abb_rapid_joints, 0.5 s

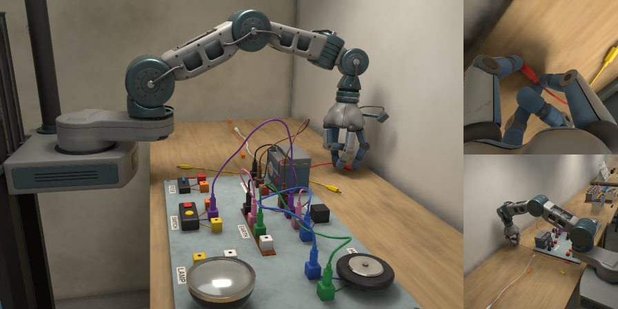R joints 13 -17 57 56 20 72 165, 709 -58 881, -10 -11 -99, -99 -1 10, 8, tips 0 -50 161, 11 0 157, 0 -23 109, -9 0 157. Torso joints 594. Base. Camera 250 -1026 1247, 16 93 -32, 99 -17 1
MoveAbsJ [13.0,-16.8,57.0,56.3,19.6,71.9,164.5], vmax, fine, tool0;
g_MoveTo 7.9;
Set_thumb [0.0,-49.9,160.9];
Set_index [10.5,0.0,157.3];
Set_middle [0.0,-23.0,109.4];
Set_ring [-9.4,0.0,157.0];
Set_torso [594.1];
Set_base [0.0,0.0,0.0];

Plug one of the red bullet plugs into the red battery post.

MoveAbsJ [9.7,-13.9,55.6,50.8,31.1,78.5,153.2], vmax, fine, tool0;
g_MoveTo 9.3;
Set_thumb [0.0,-51.3,156.2];
Set_index [7.6,0.0,155.9];
Set_middle [0.0,-23.2,109.8];
Set_ring [-7.2,0.0,156.1];
